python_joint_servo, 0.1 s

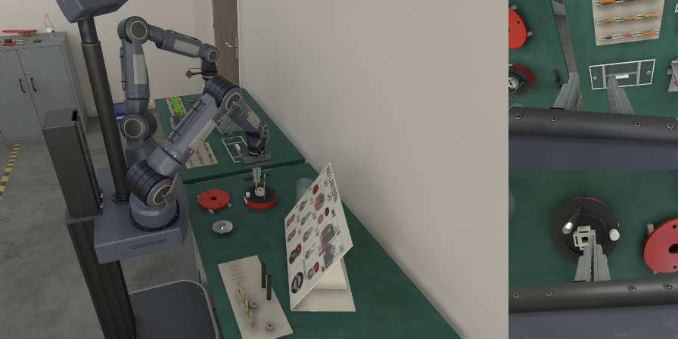R joints -31 60 -2 86 -22 47 -44, 472 41 108, 0 -1 -100, -100 0 0, 1. L joints -22 7 -42 102 -15 66 -26, 380 372 308, 0 0 -100, 20 98 0, 40. Torso joints 584. Base. Camera 59 -1211 983, 26 81 -53, 95 -31 -1
right.servo_j([-0.533, 1.041, -0.042, 1.498, -0.380, 0.816, -0.772])
right.gripper.move(0.001)
left.servo_j([-0.385, 0.127, -0.735, 1.777, -0.261, 1.159, -0.450])
left.gripper.move(0.040)
torso.move(0.584)
base.move(0.000, 0.000, 0.000)

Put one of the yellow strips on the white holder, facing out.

right.servo_j([-0.529, 1.055, -0.044, 1.497, -0.383, 0.803, -0.771])
right.gripper.move(0.000)
